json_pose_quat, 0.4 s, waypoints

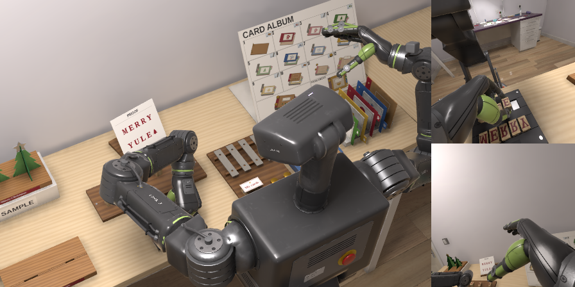R 360 -312 1271, 38 84 -39, 89 -22 40, 96, tips 15 -12 123, 21 106 124, 4 106 125, -13 107 122, -28 104 102. L 378 143 845, -1 44 -90, 100 0 -1, 10, tips 15 -29 124, 15 -64 125, 7 -45 63, -10 -43 56, -22 -42 51. Base. Camera -596 601 2373, 57 -35 -75, -50 -86 2
{"right": {"position": [0.360, -0.312, 1.271], "rotation": [0.187, -0.584, -0.597, -0.518], "gripper": 0.096, "thumb": [0.015, -0.012, 0.123], "index": [0.021, 0.106, 0.124], "middle": [0.004, 0.106, 0.125], "ring": [-0.013, 0.107, 0.122], "little": [-0.028, 0.104, 0.102]}, "left": {"position": [0.378, 0.143, 0.845], "rotation": [0.165, -0.689, -0.688, -0.157], "gripper": 0.010, "thumb": [0.015, -0.029, 0.124], "index": [0.015, -0.064, 0.125], "middle": [0.007, -0.045, 0.063], "ring": [-0.010, -0.043, 0.056], "little": [-0.022, -0.042, 0.051]}, "base": [0.000, 0.000, 0.000]}

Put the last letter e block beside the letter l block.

{"right": {"position": [0.360, -0.312, 1.270], "rotation": [0.186, -0.584, -0.597, -0.517]}, "left": {"position": [0.380, 0.143, 0.840], "rotation": [0.164, -0.688, -0.689, -0.157], "gripper": 0.000, "thumb": [0.016, -0.041, 0.121], "index": [0.017, -0.053, 0.122], "ring": [-0.010, -0.043, 0.055], "little": [-0.021, -0.041, 0.051]}}
